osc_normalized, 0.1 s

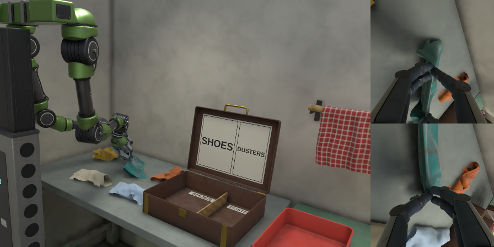R 495 -101 886, 35 -36 -86, 61 -61 50, 0, tips 0 -9 144, 12 4 145, -12 4 146. L 607 13 885, 36 -35 -87, 61 -61 50, 0, tips 0 6 146, 12 -6 147, -12 -7 147. Base. Camera -783 -1378 1532, 80 56 -23, 58 -81 5

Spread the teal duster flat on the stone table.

[-0.030, 0.033, -0.032, 0.016, 0.011, 0.001, 1.00, 0.000, 0.000, 0.000, 0.000, 0.000, 0.000, 0.000, 0.000, 0.000, -0.032, 0.032, -0.033, 0.009, 0.014, -0.001, 1.00, 0.000, 0.000, 0.000, 0.000, 0.000, 0.000, 0.000, 0.000, 0.000, 0.000, 0.000, 0.000]
